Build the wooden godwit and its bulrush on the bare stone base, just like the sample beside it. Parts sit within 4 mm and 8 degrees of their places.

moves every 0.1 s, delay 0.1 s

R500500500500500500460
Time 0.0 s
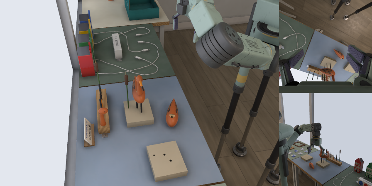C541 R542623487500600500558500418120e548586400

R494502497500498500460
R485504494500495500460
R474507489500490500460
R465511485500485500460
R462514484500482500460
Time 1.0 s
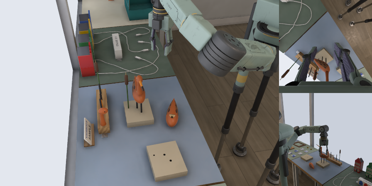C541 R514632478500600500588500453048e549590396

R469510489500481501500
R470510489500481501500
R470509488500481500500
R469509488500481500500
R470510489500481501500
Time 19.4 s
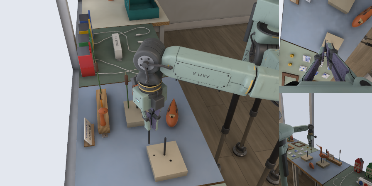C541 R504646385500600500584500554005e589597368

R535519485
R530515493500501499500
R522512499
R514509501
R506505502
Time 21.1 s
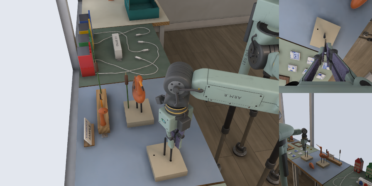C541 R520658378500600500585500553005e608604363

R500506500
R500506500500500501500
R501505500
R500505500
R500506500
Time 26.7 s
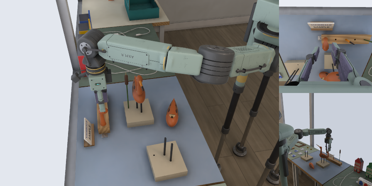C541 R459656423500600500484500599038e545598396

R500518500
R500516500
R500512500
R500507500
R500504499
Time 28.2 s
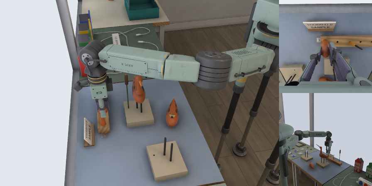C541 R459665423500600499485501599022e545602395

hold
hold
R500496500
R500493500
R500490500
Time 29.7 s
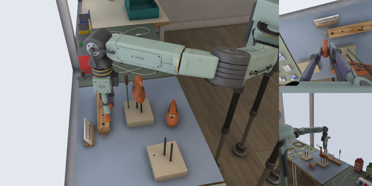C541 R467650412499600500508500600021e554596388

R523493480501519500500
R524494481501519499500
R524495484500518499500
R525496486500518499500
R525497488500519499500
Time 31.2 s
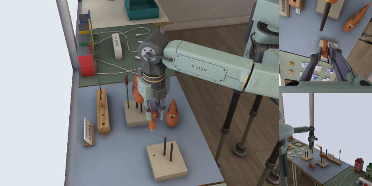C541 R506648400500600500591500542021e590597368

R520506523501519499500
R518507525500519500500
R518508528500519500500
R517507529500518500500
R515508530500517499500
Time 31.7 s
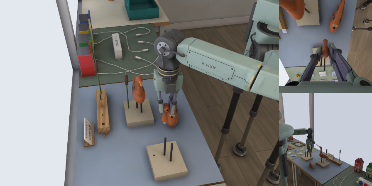C541 R518651412500600499600500508021e595600366

R513509529501515499500
R510508524501511500500
R506506516501507500500
R503504508500504500500
R501503502
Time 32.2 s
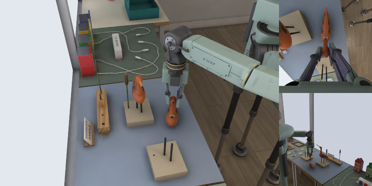C541 R524655425500600500599500484021e592602366

hold
R500501499
hold
hold
hold
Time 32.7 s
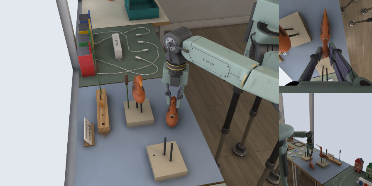C541 R525656426500600500598500482021e592603366

R500501500
R499502500500499499500
R499504500
R499505500
R500506500
R500506500
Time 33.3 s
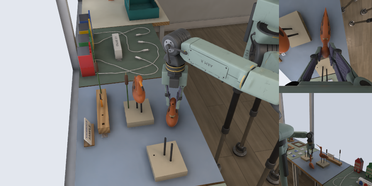C541 R524658426501600499599499483021e591603366

R500505500
R500505500
R500506500
R500506500
R500506500
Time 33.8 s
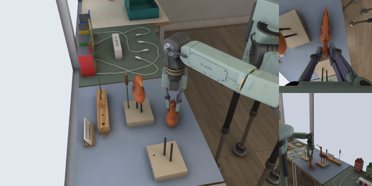C541 R524661426501600500599499483021e591605366

R500504500
hold
hold
R500500500500500500517
hold
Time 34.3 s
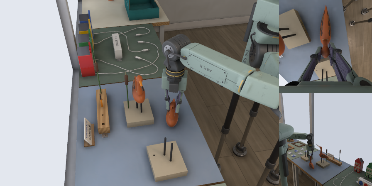C541 R524663426501600500599499483021e591605365

hold
hold
hold
R500497500
R500494500
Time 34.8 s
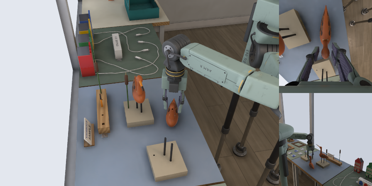C541 R524663426501600500599499483038e591605365

R500490500
R500487500
R500483500
R499481500500500500482
R497481504498501500500
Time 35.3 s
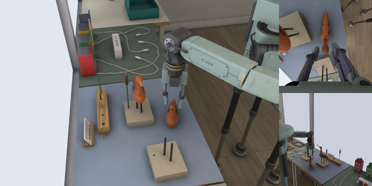C541 R524656426501600500599499483038e591603366

R493483510496502500500
R486482519494503500500
R477478527491505501500
R469477534488508503500
R465481536486509503500
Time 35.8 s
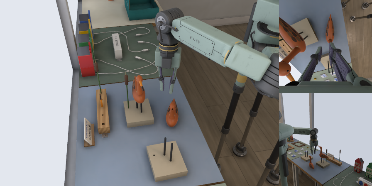C541 R517645436499599488597499477020e580593373

R462486536485510504500e444485540
R460490535485510505500e445495541
R459496531485510506500e454495542
R458500527485510506500
R458506523485510507500
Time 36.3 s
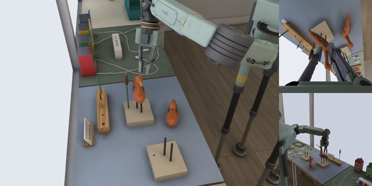C541 R497639455485592463592499460020e553584396

R458511519485510508500
R456518514485510509500
R457524508486510509500
R460531500486510509500
R462538491486510509500
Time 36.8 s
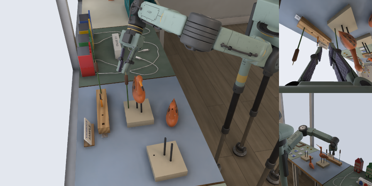C541 R475647464465576445584499445020e539585417

R468539484489509508500
R477535480492507507500
R485527481494505505500
R490519485496504504500
R494512490
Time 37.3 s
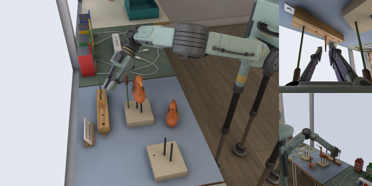C541 R461664457449560439576499435020e533593422

R497506494
R499502497
hold
hold
hold
R497503495
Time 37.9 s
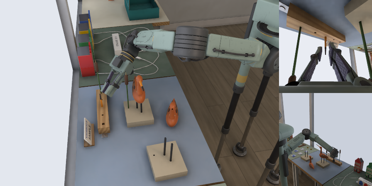C541 R459666455447559439576500434020e533594420

R494507490499500500500
R491511487
R490512487500501500500
R491511488
R493508491
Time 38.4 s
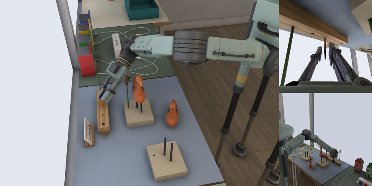C541 R455671449447559439575500434020e533597419

R496505495
R498503497
hold
hold
R500500500500500500480
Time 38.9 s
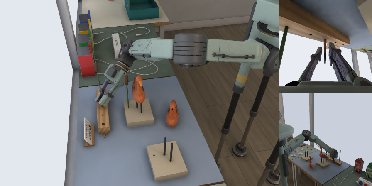C541 R453673447447558439575500434020e533598418

hold
hold
hold
hold
hold
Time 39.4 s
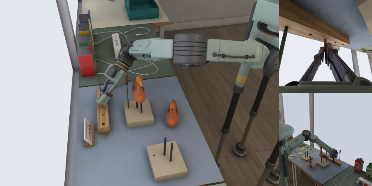C541 R453673447447558439575500434006e533598417

hold
hold
hold
hold
R500497500
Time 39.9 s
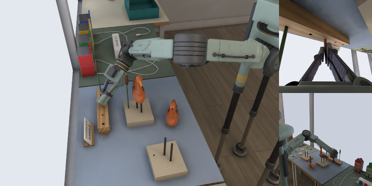C541 R453673447447558439575500434006e533598418

R500493500
R500490500
R500487500
R500484500e503500494
R500482500e503505490
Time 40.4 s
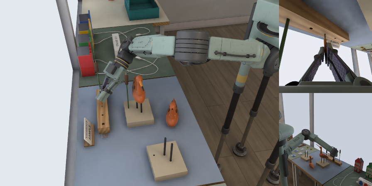C541 R453668447446558439575500434006e534596417

R499480494502498498500e506500489
R498475487505497496500
R498469475509495493500e517481485
R500466466513494491500e521479481
R505470462515493490500
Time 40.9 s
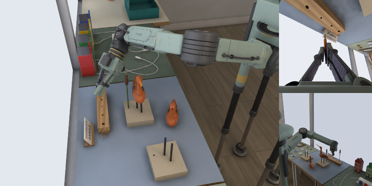C541 R452654440455568442579500438006e538593411

R510476461515493490500
R515482462515493491500
R521488464515493491500
R525495468515493491500
R528500471516492491500
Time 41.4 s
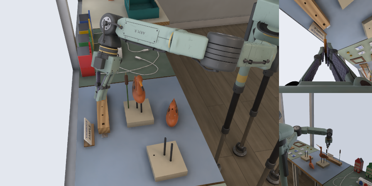C541 R459644420476589460586500449006e549589397

R532505476516492492500
R534508480516493492500
R535510483517493493500
R537512485517492493500
R539513488517492493500
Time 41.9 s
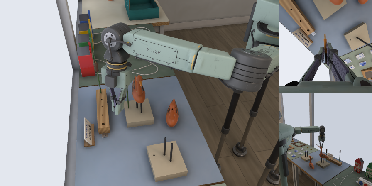C541 R476647407494599487592500461006e562593383

R539514492517493494500
R542515494518493495500
R544515496518493495500
R547514498518493495500
R549513501517493496500
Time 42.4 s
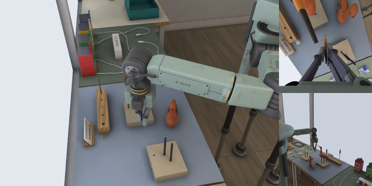C541 R499655402505598518596500473006e580604369

R546511504515494497500
R541508507513495497500
R530505508509497497500
R518503507505498498500
R508502505502499499500
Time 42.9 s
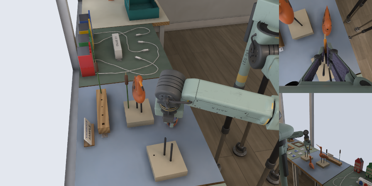C541 R520659404507591541598500483006e602615362

R503501503
R501501502
hold
hold
R500500501
R499500503500503499500
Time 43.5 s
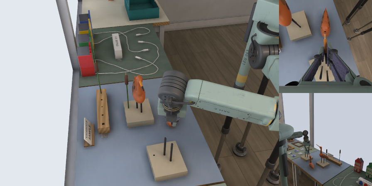C541 R521659405507591541599500483006e604616361

R499500505500505499500
R499501505
R500501505499501500500
R501501506
R501501506500500500500
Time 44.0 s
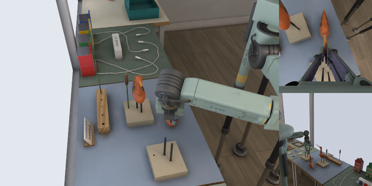C541 R521659407510591541598499479006e602615362

R501501505
R501500505
R501500506
R501501506
R500501506
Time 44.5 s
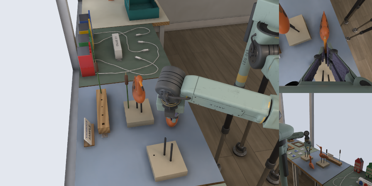C541 R522660410510591540598499479006e602615362

R500501505
R501500505
hold
hold
hold
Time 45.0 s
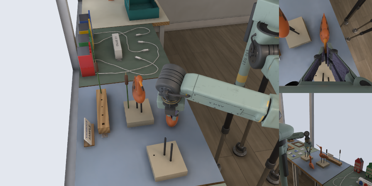C541 R522660413510591540598499479006e602615362

R500501500500500500514
hold
hold
hold
hold
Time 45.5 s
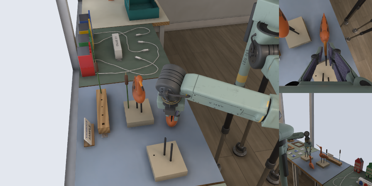C541 R522660413510591540598499479020e602616362

hold
R499498499
R499494497
R499491496
R499487494
R499484493
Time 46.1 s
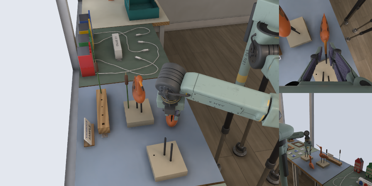C541 R522658412510591540598499479020e602615362

R498480491
R499482494
R501489502498500500500
R503496513494500501500
R506498524490500502500
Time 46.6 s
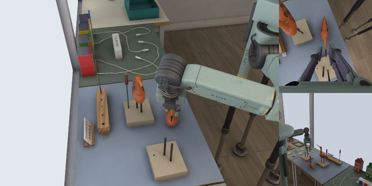C541 R521650409510591540598499479020e601610363

R508499531487499502540
R509500534484499503540
R508501532483500503540
R507502531482500503540e481475510
R506506529483499503534e474483510
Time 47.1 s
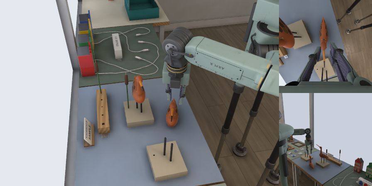C541 R526649424504599515598499480032e599598366

R504512526483499503500e467493509
R502519522483499503500e461496511
R500526517483499502500e456502512
R498530512484499502500e456506513
R497531508486500502500e462503514
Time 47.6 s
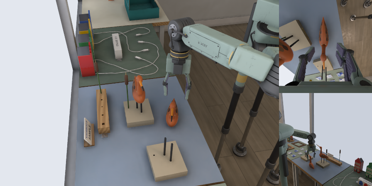C541 R528658437497598482598499482066e580593373

R497527504489500502500e470499515
R498520501492500502500e480499511
R499513499495500501500
R500507499
hold
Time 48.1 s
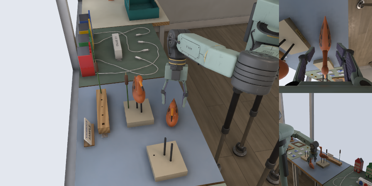C541 R527670439494593464598500482066e566594380

R500501500
hold
hold
hold
R499507497
R498514494501499500500
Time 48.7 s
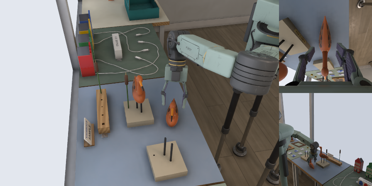C541 R527671439494593464598500482066e566594380

R498521492
R499523491
R499521492
R499515494
R500510496
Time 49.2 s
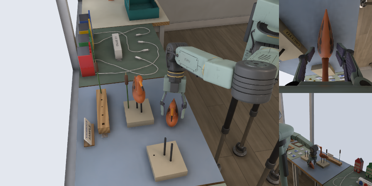C541 R526682435494593465599500483066e566599378

R500505498
R500502499
hold
R500500500500500501460
R500500500500500500460
